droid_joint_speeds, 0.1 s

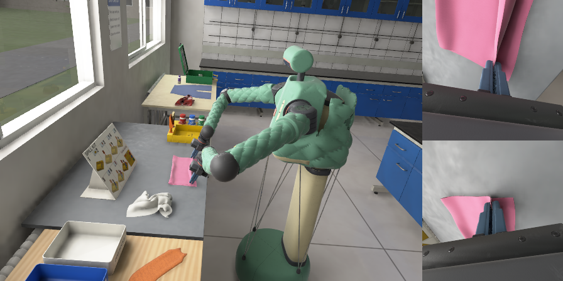R joints 66 50 -97 124 37 -73 -9, 639 -160 23, 42 3 -91, -91 -6 -42, 2. L joints 79 46 -113 126 38 -72 8, 620 150 23, 42 3 -91, -91 -6 -42, 2. Torso joints 760. Base. Camera 544 1641 978, -1 -91 -42, -100 -2 8

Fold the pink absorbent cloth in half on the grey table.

[0.02, 0.02, 0.01, 0.06, 0.02, -0.04, 0.01, 0.72, 0.02, 0.02, 0.01, 0.06, 0.02, -0.04, 0.01, 0.72, 0.000, 0.000, 0.000, 0.00]
